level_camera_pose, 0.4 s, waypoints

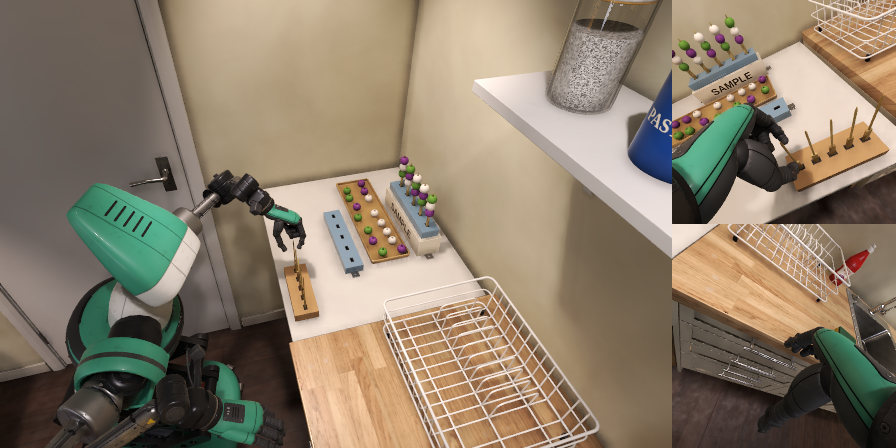R -172 895 354, 0 100 0, 100 0 8, 96, tips 15 -12 123, 21 106 124, 4 106 125, -13 107 122, -28 104 102. L -126 881 874, 8 95 -29, -97 1 -25, 16, tips 15 -25 124, 16 -68 124, 6 -44 74, -10 -40 65, -21 -39 59. Base. Camera 988, 0 67 74, 100 0 0
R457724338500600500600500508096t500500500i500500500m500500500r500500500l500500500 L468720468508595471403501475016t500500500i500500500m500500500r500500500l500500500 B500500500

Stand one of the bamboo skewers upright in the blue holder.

L467730475508594467403500474020t500503501i499496501m500500501r500500501l500499500
